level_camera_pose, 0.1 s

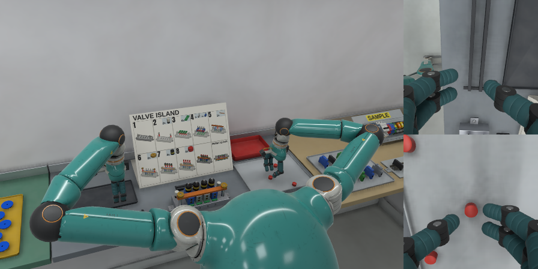R 367 935 1103, -1 100 3, -36 -4 93, 25, tips 0 -21 145, 12 21 146, -12 20 146. L -225 828 820, 0 100 0, -35 0 94, 28, tips 0 23 145, 12 -22 147, -12 -23 147. Base. Camera 982, 4 57 82, 100 -7 0
R592734526499600503464496593025t500500500i500500500m500500500 L444707455500600500465500594028t500500500i500500500m500500500 B500500500

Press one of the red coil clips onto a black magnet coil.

R591738526499600503464496593021t500502500i500499500m500498500 L444707455500600500465500594029t500499500
